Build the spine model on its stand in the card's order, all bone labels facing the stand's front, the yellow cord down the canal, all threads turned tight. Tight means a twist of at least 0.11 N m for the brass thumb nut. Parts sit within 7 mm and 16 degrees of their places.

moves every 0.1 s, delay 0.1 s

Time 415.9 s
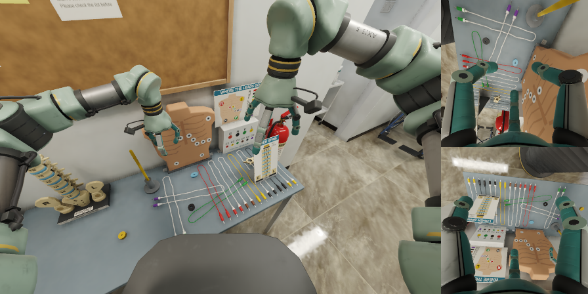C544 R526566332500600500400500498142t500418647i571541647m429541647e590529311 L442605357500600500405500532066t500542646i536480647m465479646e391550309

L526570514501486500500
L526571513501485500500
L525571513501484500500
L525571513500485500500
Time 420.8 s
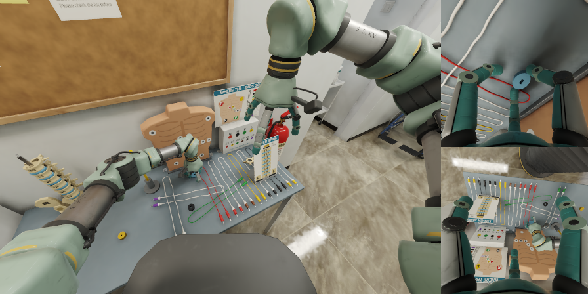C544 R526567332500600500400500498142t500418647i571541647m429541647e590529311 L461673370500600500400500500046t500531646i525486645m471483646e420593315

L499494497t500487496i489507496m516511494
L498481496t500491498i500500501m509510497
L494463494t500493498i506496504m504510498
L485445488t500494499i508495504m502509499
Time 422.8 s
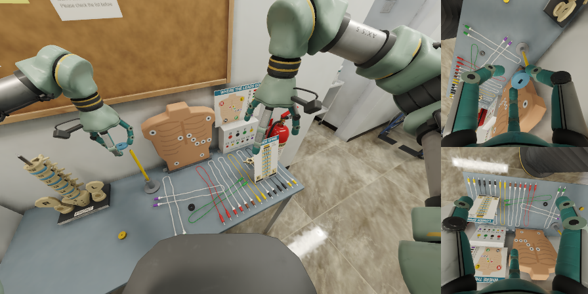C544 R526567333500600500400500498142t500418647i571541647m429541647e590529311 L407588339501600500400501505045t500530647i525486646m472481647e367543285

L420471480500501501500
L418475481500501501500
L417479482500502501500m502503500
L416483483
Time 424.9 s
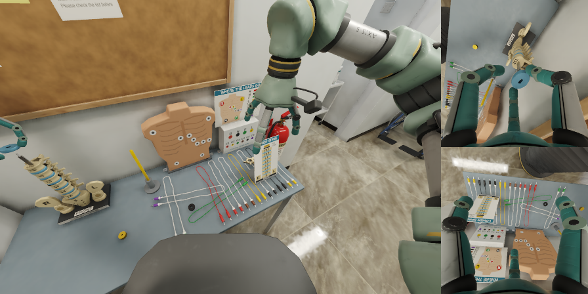C544 R527567333500600500400500498142t500418647i571541647m429541647e590529311 L338580327500600500400500508046t500530647i525486646m472481647e355540261

L501518498
L502522498
L502526499
L502529499
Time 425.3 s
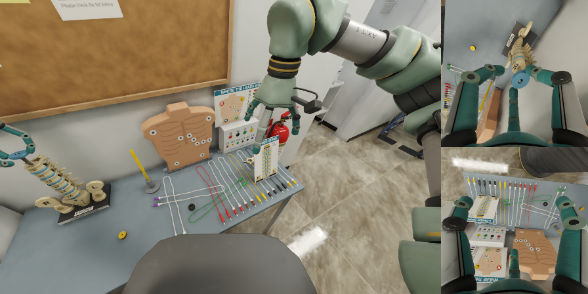C544 R527566333500600500400500498142t500418647i571541647m429541647e590529312 L338587327500600501400500509046t500530647i525486646m472481647e354544259

L501527498
L501518498
L501509498500500500500
hold
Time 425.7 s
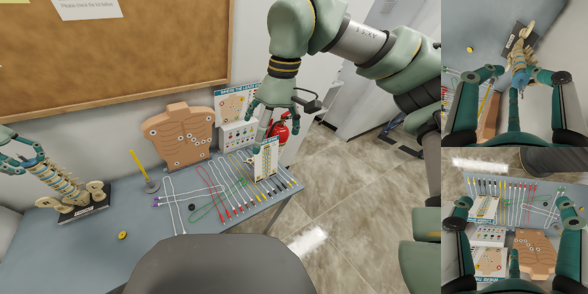C544 R527567333500600500400500498142t500418647i571541647m429541647e590529311 L338596327500600500400500509046t500531647i525486646m472481647e353548258

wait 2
L501499499
Lt500499500m501502500
Lt500501500m500500501
Lt500502500i501499500m499499500
Lt500503500i503498500m497499500
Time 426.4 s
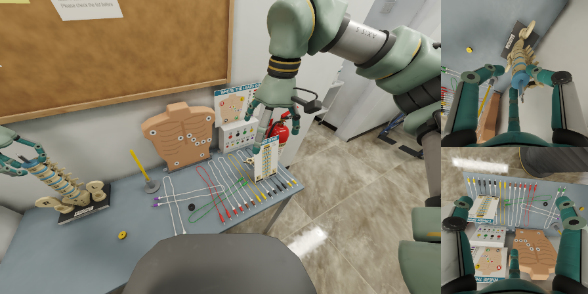C544 R527567333500600500400500498142t500418647i571541647m429541647e590529312 L338597327500600500400500509047t500532647i525486646m471481648e353548258

Lt500504500i504498500m496498499
Lt500508499i508495500m493497499
Li508496500m496499499
hold
Li503498500
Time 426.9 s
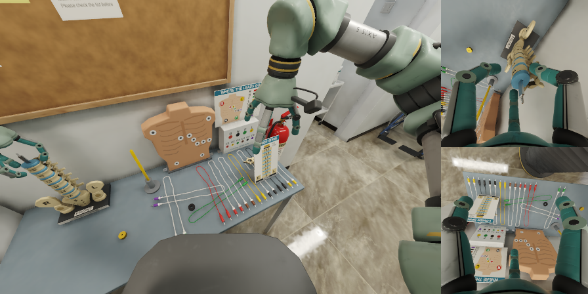C544 R527567333500600500400500498142t500418647i571541647m429541647e590529311 L338597327500600500400500509061t500539646i532482646m466479647e353548258

Lm500501500
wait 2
L501491499
L501478499
L507461499
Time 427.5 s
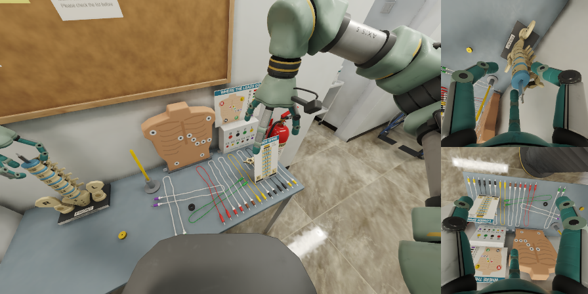C544 R527567333500600500400500498142t500418647i571541647m429541647e590529311 L338596327500600500400500509064t500540646i535480646m465480647e353548258

L518446499
L535442498
L554447498
L567458498
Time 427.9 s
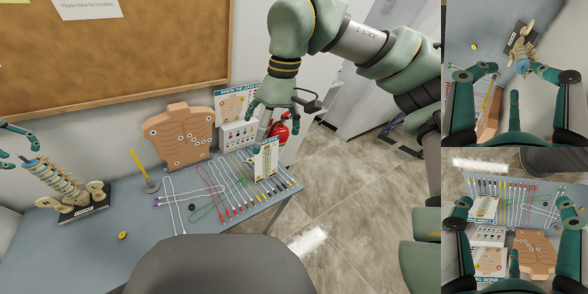C544 R527567333500600500400500498142t500418647i571541647m429541647e591529311 L342583327500600501400500509064t500540646i535480646m465480647e355542259

L576466498
L578471498499500500500e509482514
L579474498
L573477498
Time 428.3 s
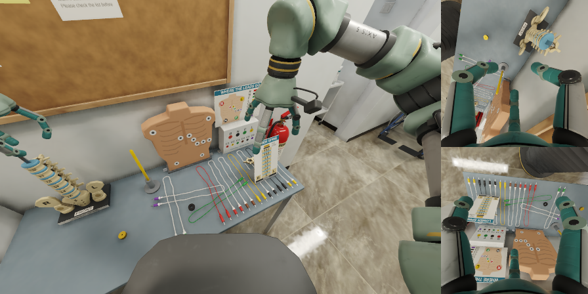C544 R527567333500600500400500498142t500418647i571541647m429541647e590529312 L363571327500600501400500509064t500540646i535480646m465480647e356537261

L562481497
L545486497
L526492498
hold
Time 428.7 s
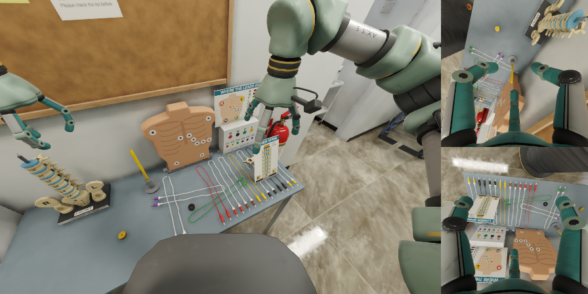C544 R526566333500600500400500498142t500418647i571541647m429541647e590529311 L384565327499600500400499509064t500540646i535480646m465480647e359533266

hold
hold
hold
hold
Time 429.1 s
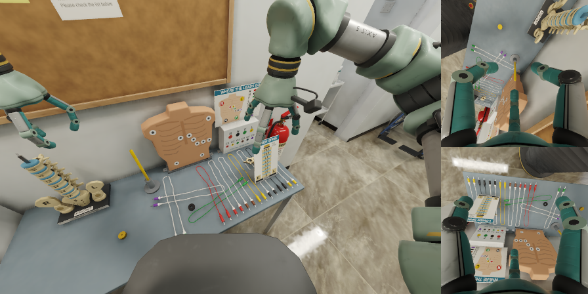C544 R526566333500600500400500498142t500418647i571541647m429541647e590529311 L386564326500600500400500509064t500540646i535480646m465480647e360532267

hold
L503498499
hold
hold
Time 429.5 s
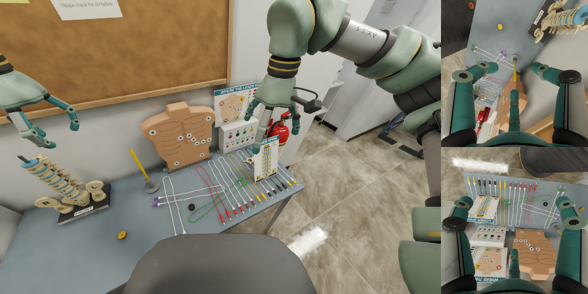C544 R526566333500600500400500498142t500418647i571541647m429541647e590529311 L387564327500600500400500509064t500540646i535480646m465480647e360532267

L502498498
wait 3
B500500499
B504493489
B510482472
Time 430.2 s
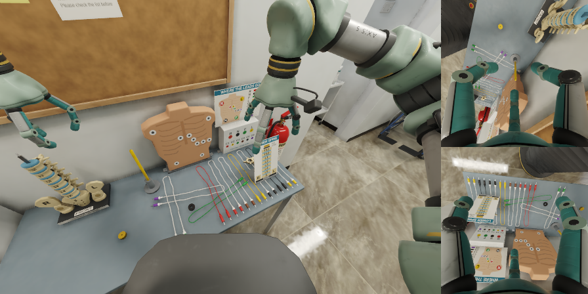C544 R526566333500600500400500498142t500418647i571541647m429541647e590529311 L387564326500600500400500509064t500540646i535480646m465480647e360532267

B515471455
B517466446
B517467449
B513475462
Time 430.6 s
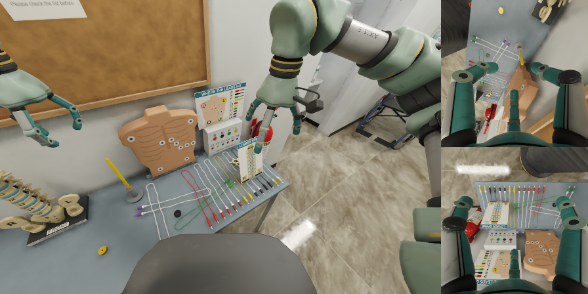C544 R528566333500600500400500498142t500418647i571541647m429541647e593529312 L389564327500600500400500509064t500540646i535480646m465480647e362532269

L494499493 B507487480
B506491484
B512485473
B520475456
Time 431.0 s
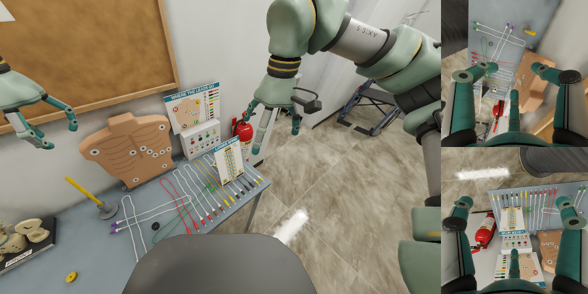C544 R525566332499600500400499498142t500418647i571541647m429541647e587529311 L386563325500600500400500509064t500540646i535480646m465480647e356532265

B524469447
B524469449
B519476462
B510487480
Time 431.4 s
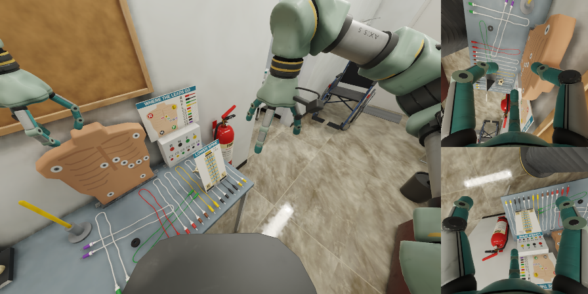C544 R528567334500600500400500499142t500418647i571541647m429541647e593529310 L389564327500600499400500509064t500540646i535480646m465480647e362531268

B507492485
B514487474
B523478457
B529473447
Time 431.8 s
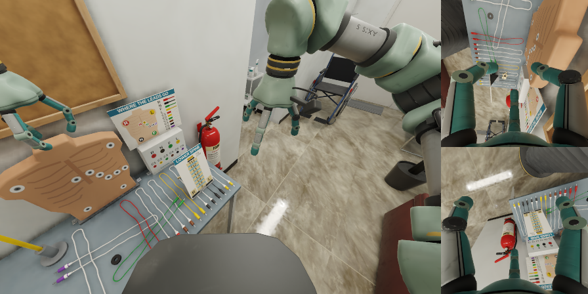C544 R525565332501600501400501498142t500418647i571541647m429541647e590529314 L386564325501600501400501509064t500540646i535480646m465480647e360533267

B528474449
B522480463
B511490483
hold
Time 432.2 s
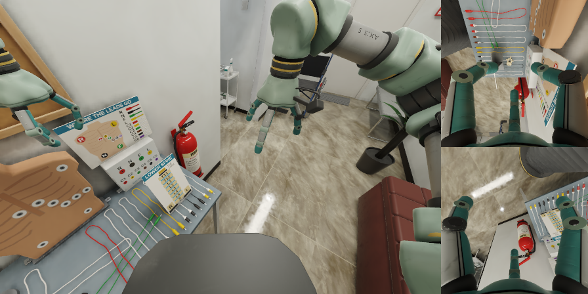C545 R527568333499600498400499499142t500418647i571541647m429541647e589529307 L388564327499600498400499509064t500540646i535480646m465480647e358531265

hold
hold
hold
hold
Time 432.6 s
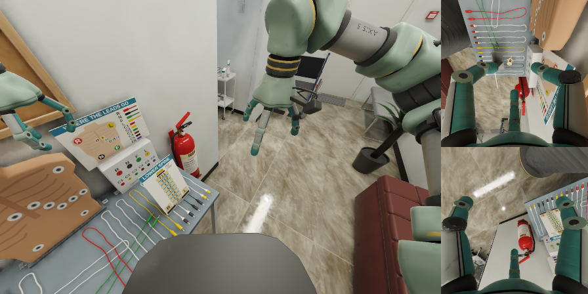C544 R526565332501600501400501498142t500418647i571541647m429541647e592529314 L386564325501600501400501508064t500540646i535480646m465480647e361533268

hold
hold
hold
hold
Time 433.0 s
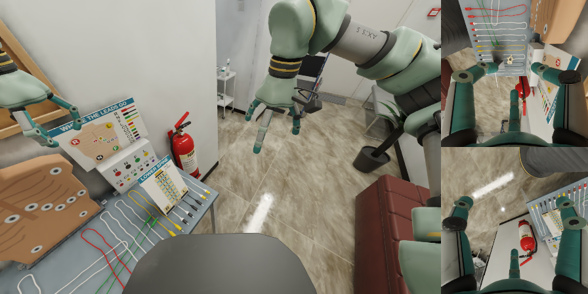C544 R527567333499600499400499499142t500418647i571541647m429541647e589529310 L387564327499600499400499509064t500540646i535480646m465480647e358532266

hold
hold
hold
L504500502
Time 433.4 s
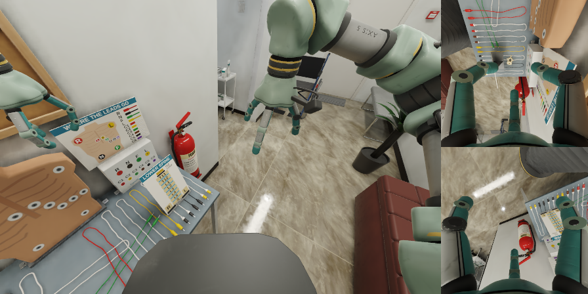C544 R527566333500600500400500498142t500418647i571541647m429541647e591529312 L387564326500600500400500509064t500540646i535480646m465480647e360532268

L504511503500502500500t500499500i498501500m503502500
R501498497 L504525505500505500500t500490498i487507497m513508497
L507543510500517499500t500499500i498501500m502501500
R499498497 L511556514499529499500t500489498i487508497m513507496
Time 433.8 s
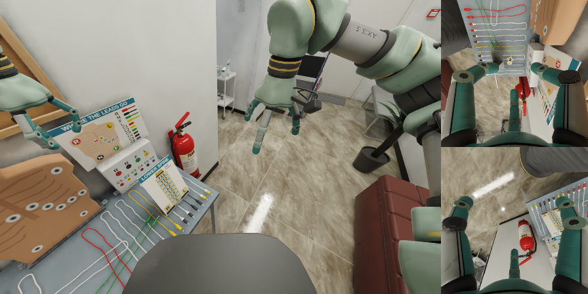C544 R526567333500600500400500499142t500418647i571541647m429541647e590529311 L387567327500600500401500510058t500538646i532482646m469482646e359534267

L513559517499541498500t500502501i504498501m496497501
L515556517499547497500t500501501i504498501m496498501
L515549516499551497500i507496502
L514545513500552497500
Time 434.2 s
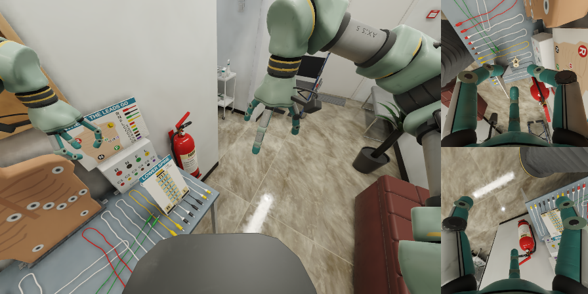C544 R526566333500600500400500498142t500418647i571541647m429541647e590529312 L391585333501600498411502546050t500535646i528484645m472484646e360541272

L513541512500552496500
L512539511501552496500
L512538512501552496500
L513538512501552496500
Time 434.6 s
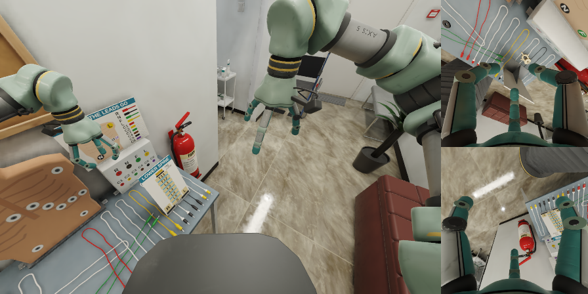C544 R526566332500600500400500498142t500418647i571541647m429541647e590529311 L395599337504600496450506586056t500536646i531482647m469482646e361546276

L513538512501552496500
L514538513501552495500
L515540513502552495500
L516543514502552495500
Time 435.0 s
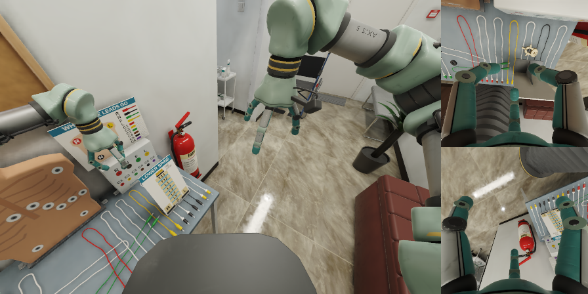C544 R526566332500600500400500498142t500418647i571541647m429541647e590529311 L399611341505600494505506600056t500536646i531482647m469482646e363550282

L519549515503551495500
L522555518503549495500
L526563521503540496500
L529568522502528498500
